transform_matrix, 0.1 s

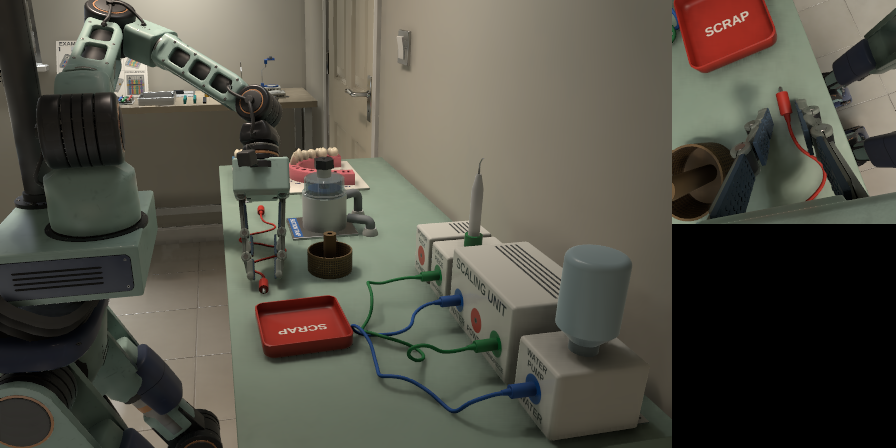R 283 -4 32, -5 -52 -85, -100 9 1, 32. Base. Camera 222 -914 450, 18 92 -35, 98 -20 0
matrix: -0.070 -0.996 -0.050 0.283 -0.851 0.086 -0.518 -0.004 0.520 0.006 -0.854 0.032; gripper: 0.032
base: 0.000 0.000 0.000

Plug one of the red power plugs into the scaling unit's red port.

matrix: -0.070 -0.996 -0.051 0.282 -0.852 0.086 -0.517 -0.007 0.519 0.007 -0.854 0.044
